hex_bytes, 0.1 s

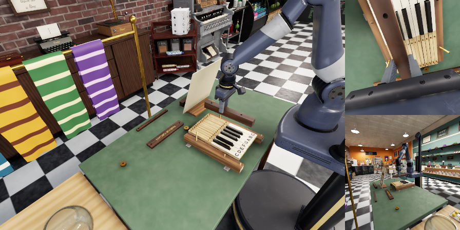R 213 535 718, -1 100 0, -67 0 -74, 29. Base. Camera 712, -4 61 79, 100 6 0

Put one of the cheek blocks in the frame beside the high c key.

83E6F982180280780ED6B800800800
